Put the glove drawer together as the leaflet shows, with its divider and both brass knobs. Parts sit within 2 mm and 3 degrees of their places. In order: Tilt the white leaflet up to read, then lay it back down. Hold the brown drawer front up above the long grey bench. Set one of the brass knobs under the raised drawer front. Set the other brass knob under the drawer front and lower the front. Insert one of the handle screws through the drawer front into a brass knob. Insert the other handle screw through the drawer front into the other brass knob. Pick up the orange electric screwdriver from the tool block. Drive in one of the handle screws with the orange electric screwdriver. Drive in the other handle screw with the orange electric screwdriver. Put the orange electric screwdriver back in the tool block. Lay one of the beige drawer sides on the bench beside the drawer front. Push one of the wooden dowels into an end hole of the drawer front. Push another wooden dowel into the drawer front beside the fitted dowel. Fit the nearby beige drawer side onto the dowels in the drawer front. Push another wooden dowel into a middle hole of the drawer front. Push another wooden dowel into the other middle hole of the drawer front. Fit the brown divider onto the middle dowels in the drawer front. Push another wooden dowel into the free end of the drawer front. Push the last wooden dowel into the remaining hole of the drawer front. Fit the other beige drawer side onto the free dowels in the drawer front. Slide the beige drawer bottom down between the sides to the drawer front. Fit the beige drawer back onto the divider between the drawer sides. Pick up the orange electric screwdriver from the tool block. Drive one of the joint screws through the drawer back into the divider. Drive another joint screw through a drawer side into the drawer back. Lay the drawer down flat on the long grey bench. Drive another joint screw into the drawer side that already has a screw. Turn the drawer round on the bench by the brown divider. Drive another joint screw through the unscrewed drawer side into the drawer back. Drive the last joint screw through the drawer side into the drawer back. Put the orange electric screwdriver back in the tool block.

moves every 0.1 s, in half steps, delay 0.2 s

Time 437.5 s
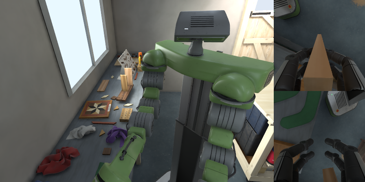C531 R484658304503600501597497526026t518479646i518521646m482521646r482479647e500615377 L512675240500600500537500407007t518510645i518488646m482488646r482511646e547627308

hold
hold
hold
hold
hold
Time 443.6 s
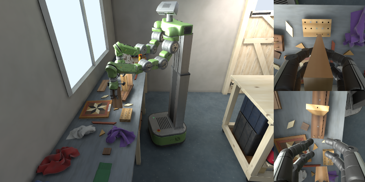C531 R457657594500600500599500488026t518479646i518521646m482521646r482479646e506615650 L449675527500600500488500401007t518510645i518488646m482488646r482511646e512627570

B483451484
B486457486
B488463489
B490470491
B492477493
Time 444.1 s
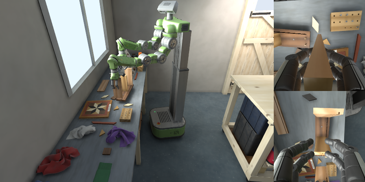C531 R459656631500600500598500481026t518479646i518521646m482521646r482479646e511615683 L447675565500600500482500402007t518510645i518488646m482488646r482511646e512627603

B495485495
B498493497
hold
hold
hold
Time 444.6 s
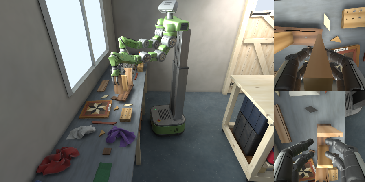C531 R460656645500600500598500479026t518479646i518521646m482521646r482479646e514615696 L446675580500600500479500402007t518510645i518488646m482488646r482511646e513627616

hold
hold
hold
hold
hold
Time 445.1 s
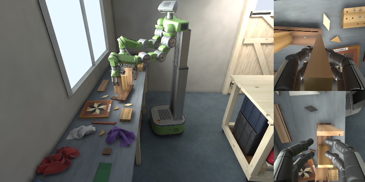C531 R460657644500600500598500479026t518479646i518521646m482521646r482479646e514615696 L446675578500600500479500402007t518510645i518488646m482488646r482511646e513627616

hold
R517498503500502500500 L527498502500502500500
R532496505 L548502504500504500500
R539496507500502500500 L544518506500504500500
R534496507500502500500e515496505 L521530505
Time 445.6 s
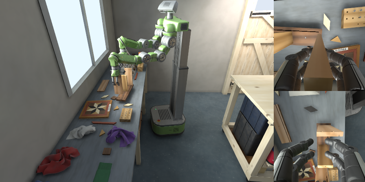C531 R460657644500600500598500479026t518479646i518521646m482521646r482479646e514616696 L447675579500600500479500402007t518510645i518488646m482488646r482511646e514628616

R518498505500502500500e507494502 L506526503
R506500503e499496499
Re497498497
hold
Lt500466477i500548462m500549457r500453459
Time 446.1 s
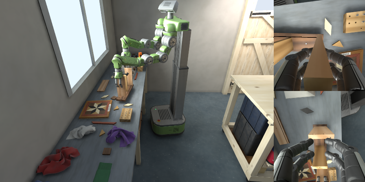C531 R466656645499600500597501477026t518479646i518521646m482521646r482479646e519616698 L453681579500600500477500403007t518510645i518488646m482488646r482511646e518634617

hold
L504494504
R504498504 L504494504
hold
hold
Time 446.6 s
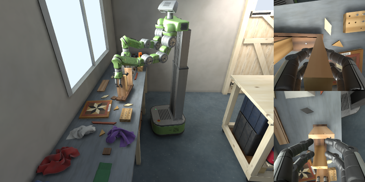C531 R466656645499600500597501477026t518479646i518521646m482521646r482479646e519616698 L453681579500600500477500403007t518510646i518488646m482488646r482511646e518634617

hold
R501520504 L503504503500502500500
R501538504499500499500 L501510504
R501540504 L501508504
R501526504
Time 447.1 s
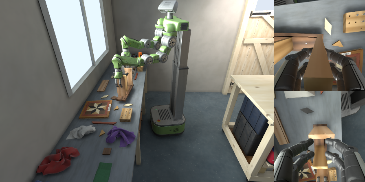C531 R466657645499600500597501477026t518479646i518521646m482521646r482479646e519617698 L453681579500600500477500403007t518510646i518488646m482488646r482511646e518634617

hold
hold
hold
Rt500500501 L501498501
R501504501
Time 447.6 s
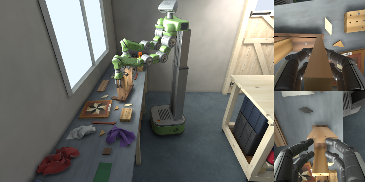C531 R466663645500600500597500477026t518479646i518521646m482521646r482479646e519621699 L453682579500600500476500403007t518510646i518488646m482488646r482511646e518635618

R503506503i500500501 L501502501
L500508500500502500500
Rt500499501 L500510500
L501512501
R503508503 L503518503
